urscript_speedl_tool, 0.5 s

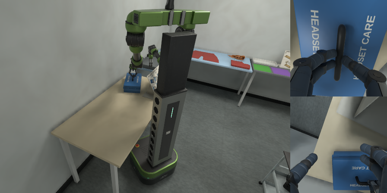R 106 782 1876, 0 100 -1, 7 -1 -100, 80, tips 0 -49 146, 12 48 147, -12 48 147. L -94 878 1737, 2 100 1, -100 2 3, 6, tips 0 13 145, 12 -11 146, -12 -11 147. Base. Camera 1014, 3 56 83, 100 -6 0

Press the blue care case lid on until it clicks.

speedl(in_tool([0.000, 0.000, 0.000, 0.00, 0.00, 0.00]), a=5) # right
rq_move(92) # right
set_thumb([0.000, 0.000, 0.000]) # right
set_index([0.000, 0.000, 0.000]) # right
set_middle([0.000, 0.000, 0.000]) # right
speedl(in_tool([0.000, -0.001, 0.012, 0.00, 0.00, 0.00]), a=5) # left
rq_move(255) # left
set_thumb([0.000, 0.000, 0.000]) # left
set_index([0.000, 0.000, 0.000]) # left
set_middle([0.000, 0.000, 0.000]) # left
set_base([0.000, 0.000, 0.000])
